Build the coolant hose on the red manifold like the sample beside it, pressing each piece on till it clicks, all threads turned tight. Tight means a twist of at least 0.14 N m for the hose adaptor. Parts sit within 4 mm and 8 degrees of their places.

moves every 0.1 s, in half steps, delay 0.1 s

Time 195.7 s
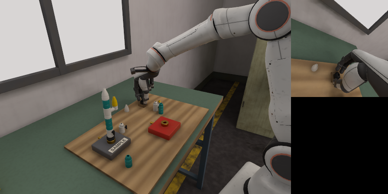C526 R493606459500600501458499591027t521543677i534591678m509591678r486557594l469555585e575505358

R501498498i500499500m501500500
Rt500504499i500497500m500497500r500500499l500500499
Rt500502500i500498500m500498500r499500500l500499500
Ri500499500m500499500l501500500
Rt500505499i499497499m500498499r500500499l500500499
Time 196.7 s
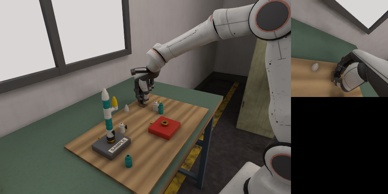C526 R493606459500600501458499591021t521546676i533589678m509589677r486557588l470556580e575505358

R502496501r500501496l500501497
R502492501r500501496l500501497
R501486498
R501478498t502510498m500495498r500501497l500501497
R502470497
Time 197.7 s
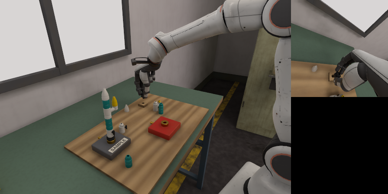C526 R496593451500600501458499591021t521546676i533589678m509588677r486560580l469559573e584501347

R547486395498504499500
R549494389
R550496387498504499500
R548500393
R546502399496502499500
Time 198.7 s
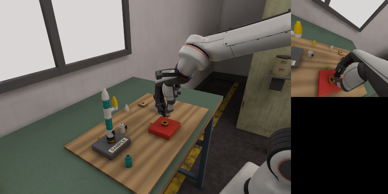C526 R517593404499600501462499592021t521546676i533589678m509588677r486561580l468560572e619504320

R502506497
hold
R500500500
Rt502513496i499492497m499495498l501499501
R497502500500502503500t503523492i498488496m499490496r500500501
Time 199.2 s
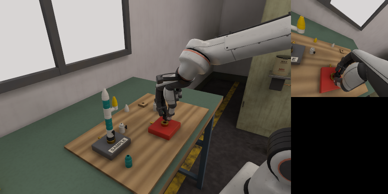C526 R517595403500600500462500592021t521546676i533589678m509588677r486561580l468560572e619504320

R496504499501502506500t504528490i498485495m499488495
R498506499502502504500t504528490i498484495m500488495r500500499
R500506500i497483494m500490496
R500508500
R502510501t503524492i497484495m500492497l500501499
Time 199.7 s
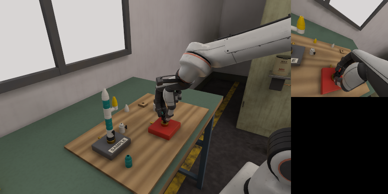C526 R516596403497600501463498593017t521548676i534589678m508586676r486561580l469559573e619504320

R502508501t503518494i498487496m500495498
R502506501
R500506500t504520494i497487496m500494498
Rt504523492i497485495m500492497
Rt504526491i497484495m500491497
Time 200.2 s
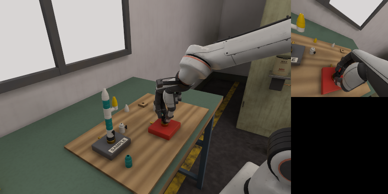C526 R516597403497600501463498593018t521548676i534588678m508586676r486561579l468560572e618504320

Rt505528490i497483494m500490496
R500504500
R500498500t504525492i496485495m500492497
R500490500t504518494i497488496m500495498
R502492501i497487496
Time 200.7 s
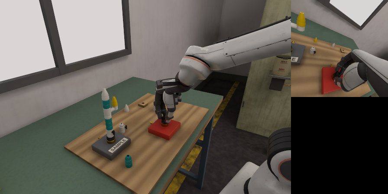C526 R516598403497600501463498593018t521548676i534588678m509586677r486561579l468560572e619504320

hold
R502502501
R502504501
R502506501
R500508500t504520494m500494498
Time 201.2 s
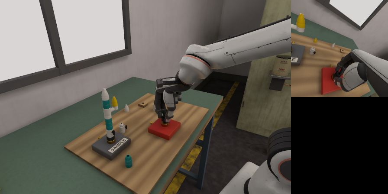C526 R517597403497600501463498593018t521548676i534589678m509586677r486561579l468560572e618504320

Rt503519494m500495498
hold
Rt504523493i497486496m500494498
Rt505526491i497484495m500492497
Ri497485495
R500500500t504522493i498487496m500495498
R500504500t504519494i498489496m500496498
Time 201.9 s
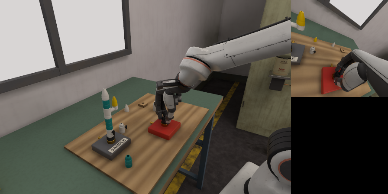C526 R517599403497600501463498593018t521547676i534588678m509585677r486561579l468560572e618504321

R499506502t504516495i498490497m500497499
R500506500498504499500t504515496m500498500
R500506500498520499500t504514496m500499500
R499506502498540499500t504513496i499491497
R499506502500564497500
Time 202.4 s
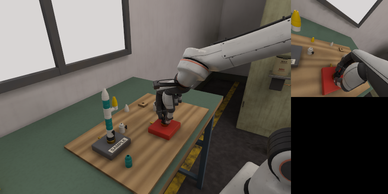C526 R516599403497600501478498598019t521546676i534588678m509586677r486561579l468560572e616503324

R497506500498586496500t504512497i499492498
R497506500498600496500m500499500
R496506502498604496500
R496506502497606498500i498493498m500500501
R496506502497608498500
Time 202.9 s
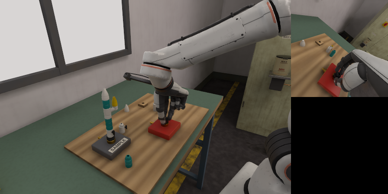C526 R516599403498600501564500577019t520546676i534587678m509586677r486561579l468560572e590500338

R498504503497608498500
R498504503497606498500t506512497m500498499
R500506503497606498500
R500506503497604500500
R500504503497600500500
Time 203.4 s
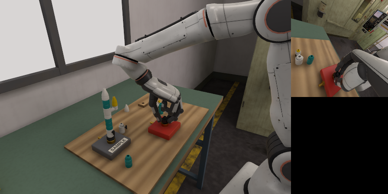C526 R516599403500600501599500486019t520547676i534588678m509587678r486561579l468560572e567505352

R502504501497594500500t504508498i499493498m500499499
R502504501499574502500t501503499i500497499m500499500
R502504501499556502500t499500500i500501500m500501500
R503504500499532502500t500499500m500501500
R503502500t500498500i499502500m500502500
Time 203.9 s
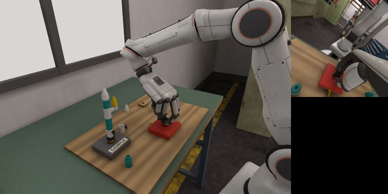C526 R515600403500600501572500431021t520546676i534590678m509588677r486561579l468560572e565508360

Rt501497500i500502500m500503500
R503498500499496502500t501494500i500505500m500505500r500499501l500499501
R503498500499480502500t501491500i500507500m500508500r500498506l501498505
R501498498500458500500i500505500r500498505l502496506
R501498498500434500500r500497509l501499506
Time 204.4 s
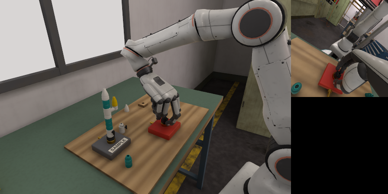C526 R515600403500600500582500443038t521537676i534597678m509596678r486559584l469557576e565508358

R501498498500414500500r500500506l500499503
R502498497500404500500r500500505l500500502
R502498497501400498500r500500503l500500502
R503496500503398500500r500500503l501500502
R503496500502400501500r500500503l501500502
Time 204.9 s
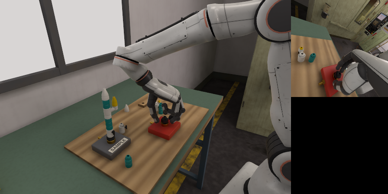C526 R516600403500600499595500531040t521536676i534597678m509597678r486558592l469556581e574503346

R503496500500400500500r500499502l501500502
R502496497502398501500l500500502
R504496498502404501500l500500502
R504498498502412501500i500498500m500498500l500499502
R503498500502430501500t501506500i500492500m500493500
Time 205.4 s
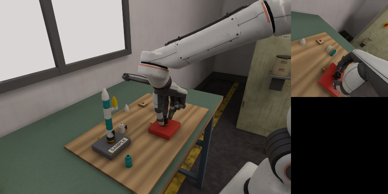C526 R516600403501600499533500595040t521536676i534597678m509597678r486557594l469556584e599500334

R503498500500450503500t501510500i500489500m500489500
R500498500500474503500t500510501i500495500m500496500
Rt500502501i500496500m500495500
R500498500502498501500t500498500i500498500m500499500
Rt501502499i499496499m500497499r500500499l501500499
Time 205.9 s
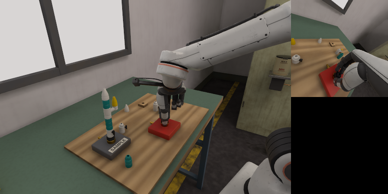C526 R516599403500600500508500600024t521543677i534588679m509588678r486557594l469555585e607500330

Rt501508497i499494498m500496498r500500496l501501496
Rt501511497i499493498m500494498
Rr500500496l501501496
Rt500506499i499495499m500496499r500500496l501501497
R501498498499504502500t501508498i499494498m500495498r500500496l501501497
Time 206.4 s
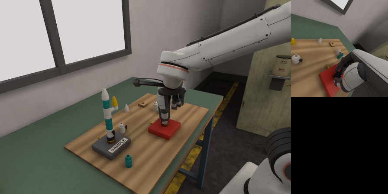C526 R516599403500600500508500600021t521545676i534587678m509587678r486557588l470557579e607500330

R501498498499520502500t501509498i499493498r500501496l500501497
R500500500500542500500t501510498m500494498r499501496l500500497
R500500500500566500500r499501496l500501497
R500500500500588500500r499501496l500501497
R499500502500600497500t502510497l500501497
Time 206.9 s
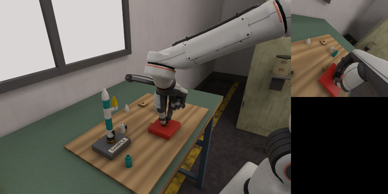C526 R516599403499600500554500584020t521546676i534587678m509587678r486558582l470558574e593499336

R499500502500602497500
R499500502498602499500r500502498l500501499
R500500503498604499500
R502500501498602499500
R502500501498602499500t503509498r500502499
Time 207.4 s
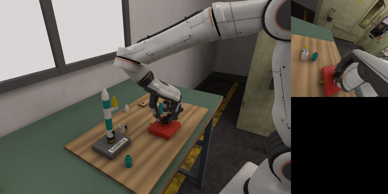C526 R516600403500600501600500503020t521546676i534587678m509587678r486560580l469560572e569504350

R502502501497598500500
R500502500499588502500t502507498i499494498m500495498
R500500500499572502500t501503499i499498499m500498499r500499500
R502500501499552502500t500499500i500501500m500501500
R502500501499530502500t499498500m500502500
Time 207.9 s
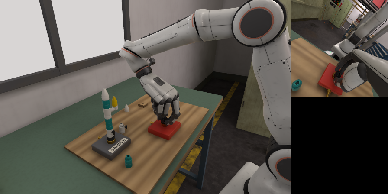C526 R516600403500600500575500434021t521545676i534589678m509588678r486560579l469560572e565508359

Rt500498500i500501500m500502500
Rt500497500i500502500m500502500
R501498498500496500500t500495500i500506500m500506500r500499502l500499501
R501498498500480500500t500492501i499509500m500508500r500500505l501497504
R503500500500458500500i499507500r500499505l502496505
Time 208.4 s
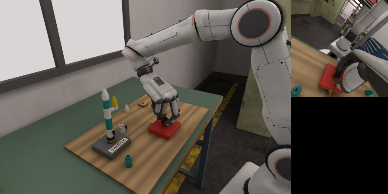C526 R515600403500600500576500436034t521539676i534595678m509594678r486559582l469558574e565508359

R503500500500434500500i500503499r500498509l501498507
R501498498500414500500
R502496497500404500500i500499500r499500505l500500503
R502496497500398500500r499500503l500500502
R503498500502396501500r500500503l500500502
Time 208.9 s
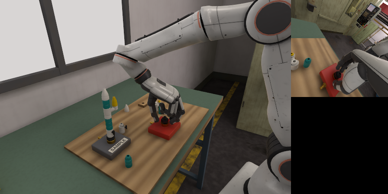C526 R516600403500600499599500511041t521535677i534598678m509597678r486558591l469556581e570504349

R503498500502400501500l501500503
R504496498503398500500r500500502l501500502
R502496497502398501500
R503496500502402501500l500500501
R503498500502412501500t501504500i500498500m500498500
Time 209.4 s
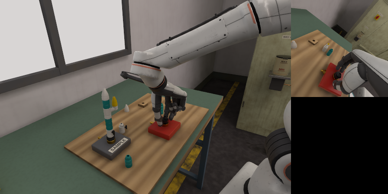C526 R516600403500600499547500588041t521535677i534597678m509597678r486557594l470556584e594499336

R503498500502430501500t501509500i500492500m500492500
R503498500500450503500t501502500i500499500m500499500
R503498500500474503500t500506498i500497499m500497499r500500498l501500499
Rt500503500i500496500m500496500r500500499l501500500
R500498500502500501500i500496500m500495500r500499500
